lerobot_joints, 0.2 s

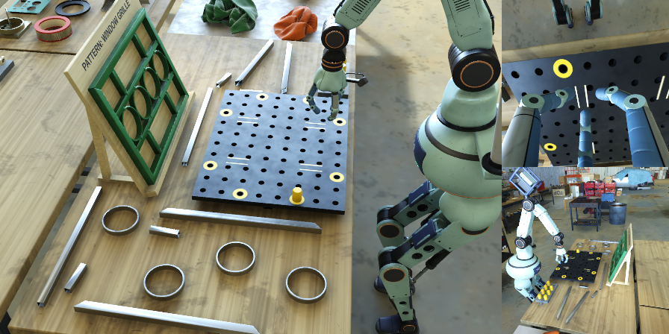R joints 1 11 131 2 30 -55, 341 -1 105, 1 2 -100, 61 79 2, 38, tips 0 -27 146, 23 13 146, -23 14 146. Torso joints 271. Base. Camera 378 1374 1098, 10 -74 -67, -99 -13 -1
{"j1.pos": 0.8, "j2.pos": 11.3, "j3.pos": 130.6, "j4.pos": 2.1, "j5.pos": 29.5, "j6.pos": -55.0, "grip.pos": 26, "thumb_x.pos": 0.0, "thumb_y.pos": -27.1, "thumb_z.pos": 146.2, "index_x.pos": 23.1, "index_y.pos": 13.4, "index_z.pos": 146.5, "middle_x.pos": -22.8, "middle_y.pos": 13.5, "middle_z.pos": 146.1, "t1.pos": 271.4, "forward.pos": 0.0, "left.pos": 0.0, "turn_left.pos": 0.0}

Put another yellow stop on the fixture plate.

{"j1.pos": 10.7, "j2.pos": 10.9, "j3.pos": 131.5, "j4.pos": 3.9, "j5.pos": 29.3, "j6.pos": -66.3, "grip.pos": 27, "thumb_x.pos": 0.0, "thumb_y.pos": -26.8, "thumb_z.pos": 146.3, "index_x.pos": 22.3, "index_y.pos": 13.0, "index_z.pos": 145.8, "middle_x.pos": -22.4, "middle_y.pos": 13.1, "middle_z.pos": 146.1, "t1.pos": 271.4, "forward.pos": -0.1, "left.pos": 0.0, "turn_left.pos": 0.0}
